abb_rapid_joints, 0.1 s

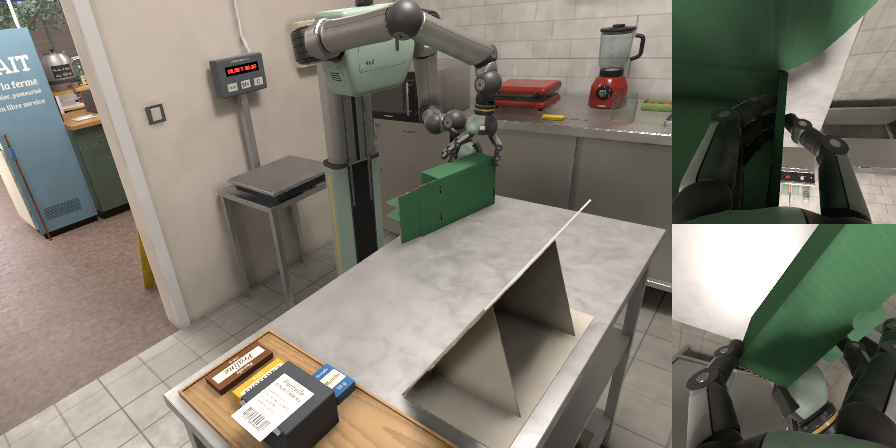R joints 101 -12 -120 79 -65 21 -43, 470 87 1024, -7 -8 -99, -71 -69 11, 107, tips 0 -58 147, 23 102 129, 0 67 146, -23 102 129. L joints -11 15 -37 121 47 -69 -98, 455 138 921, 56 -2 -83, 0 100 -2, 5, tips 0 7 144, 23 -15 148, 0 -15 147, -23 -16 146. Torso joints 890. Base. Camera 1393 -991 1516, -78 45 -44, 55 83 -11
T_ROB_R: MoveAbsJ [101.4,-12.3,-119.8,78.6,-65.0,21.1,-43.3], vmax, fine, tool0;
T_ROB_R: g_MoveTo 106.7;
T_ROB_R: Set_thumb [0.0,-57.8,146.8];
T_ROB_R: Set_index [23.0,102.4,129.0];
T_ROB_R: Set_middle [0.0,66.6,145.9];
T_ROB_R: Set_ring [-23.0,102.4,129.3];
T_ROB_L: MoveAbsJ [-11.0,15.4,-36.9,120.8,46.9,-68.8,-98.0], vmax, fine, tool0;
T_ROB_L: g_MoveTo 4.5;
T_ROB_L: Set_thumb [0.0,7.3,144.2];
T_ROB_L: Set_index [23.0,-14.6,147.5];
T_ROB_L: Set_middle [0.0,-14.9,147.1];
T_ROB_L: Set_ring [-23.0,-15.9,146.0];
Set_torso [889.9];
Set_base [0.0,0.0,0.0];

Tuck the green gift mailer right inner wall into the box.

T_ROB_R: MoveAbsJ [101.2,-12.6,-119.8,79.6,-65.1,21.6,-43.8], vmax, fine, tool0;
T_ROB_R: g_MoveTo 92.5;
T_ROB_R: Set_thumb [0.0,-47.8,147.8];
T_ROB_R: Set_index [23.0,101.8,129.5];
T_ROB_R: Set_middle [0.0,63.4,147.1];
T_ROB_R: Set_ring [-23.0,102.5,129.2];
T_ROB_L: MoveAbsJ [-8.7,15.4,-37.0,119.8,48.3,-72.0,-98.8], vmax, fine, tool0;
T_ROB_L: g_MoveTo 0.0;
T_ROB_L: Set_thumb [0.0,0.1,141.3];
T_ROB_L: Set_index [23.0,-7.4,145.0];
T_ROB_L: Set_middle [0.0,-8.4,145.1];
T_ROB_L: Set_ring [-23.0,-12.5,145.1];
